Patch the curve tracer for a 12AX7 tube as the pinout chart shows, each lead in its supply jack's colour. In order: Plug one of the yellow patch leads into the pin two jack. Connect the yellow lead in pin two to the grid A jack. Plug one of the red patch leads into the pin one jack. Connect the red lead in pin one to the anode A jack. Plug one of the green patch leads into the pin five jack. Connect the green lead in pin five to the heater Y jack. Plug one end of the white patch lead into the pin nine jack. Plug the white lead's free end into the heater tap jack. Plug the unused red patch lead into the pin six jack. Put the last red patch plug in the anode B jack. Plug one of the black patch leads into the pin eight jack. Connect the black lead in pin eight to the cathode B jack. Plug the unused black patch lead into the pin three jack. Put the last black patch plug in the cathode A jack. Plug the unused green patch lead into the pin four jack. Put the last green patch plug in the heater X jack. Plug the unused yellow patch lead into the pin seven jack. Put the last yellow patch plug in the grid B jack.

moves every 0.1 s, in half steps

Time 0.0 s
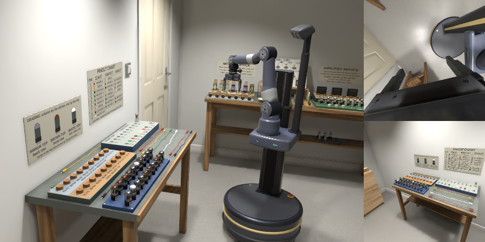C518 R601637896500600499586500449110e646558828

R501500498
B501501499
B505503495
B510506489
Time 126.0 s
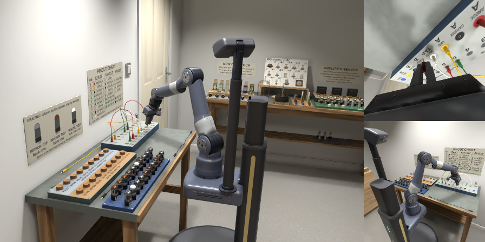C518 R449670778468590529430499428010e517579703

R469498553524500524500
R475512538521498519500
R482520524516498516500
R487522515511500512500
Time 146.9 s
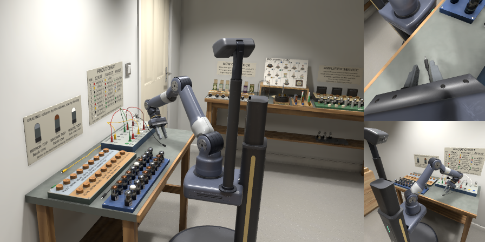C518 R478683744539574446420498440030e503594721

R506518487494508486500
R504510493498506493500
hold
R503498499500500500500
hold
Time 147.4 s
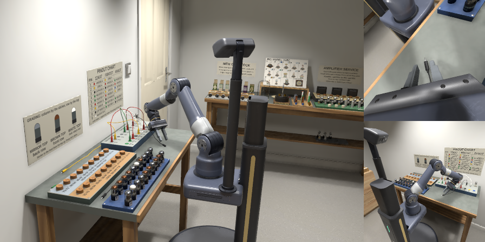C518 R479685742541571443418501443030e501597723

R501500498500500500491
R502510494499500502500
R506520487499502502492
R506522487501502503500
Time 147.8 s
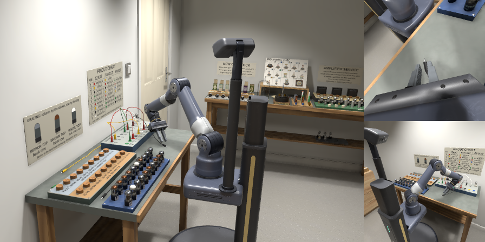C518 R479687741540571442418500443018e501597723

R505520491
R504520495
R503518499
R500510500
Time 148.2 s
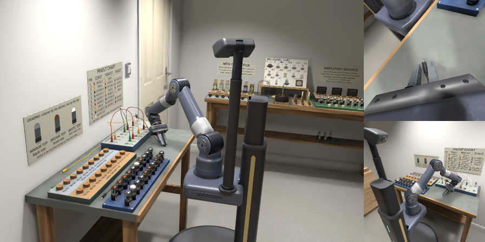C518 R480692740539572443417500444018e500597723

hold
hold
R503500499499500502482
hold
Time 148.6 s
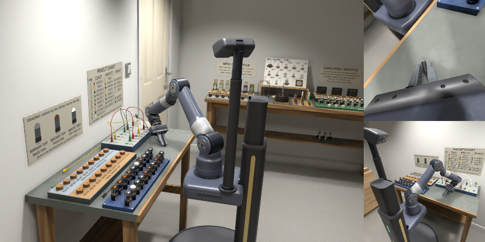C518 R480692740538572442417499444012e500598723

hold
hold
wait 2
R501480498505500504500
R501456498510498507500
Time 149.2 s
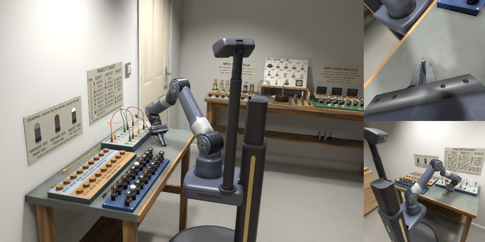C518 R480691740538573443417499444010e501596722

R500434500515496513500
R499422502515494517500
R498410506519494521500
R495402515524494524500
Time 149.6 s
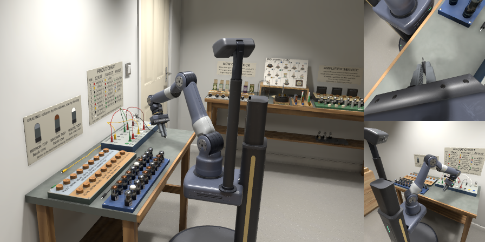C518 R479674741530584455420496440010e510585711

R488408530526494525500
R482418543526492525500
R474430555525492527500
R473438561527492527500
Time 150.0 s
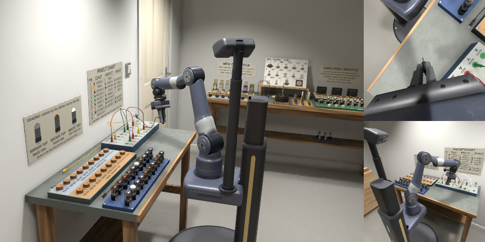C518 R475656749514596474424493435010e519578702

R474448563528494525500
R473454565528494525500
R471468564527492527500
R471478566527492527500
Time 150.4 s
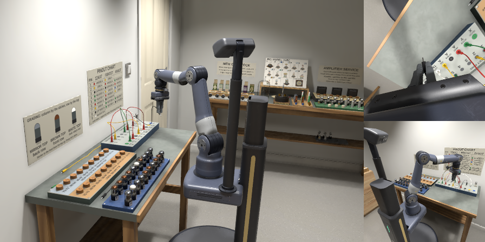C518 R469646764495600494429492430010e523576700

R471492566527492527500
R471504566527492527500
R471516566527494527500
R471524564528494525500
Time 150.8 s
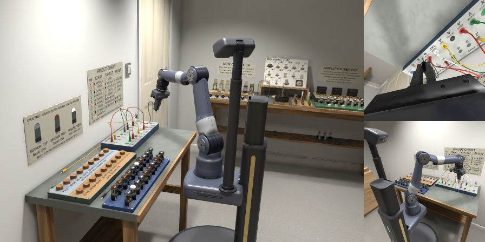C518 R463647778475596513435493424010e524576702

R468536561528492525500
R464548556527492527500
R460564546525492527500
R459574537525494527500
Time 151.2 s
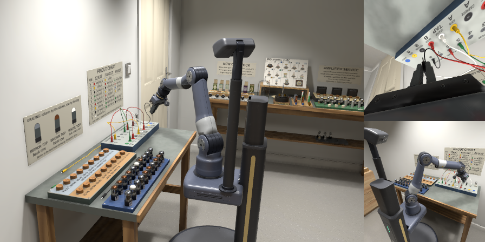C518 R455656791455585529441497419010e523578706

R461576530522494524500
R468568523519496519500
R476554516515496513500
R484540510510498509500
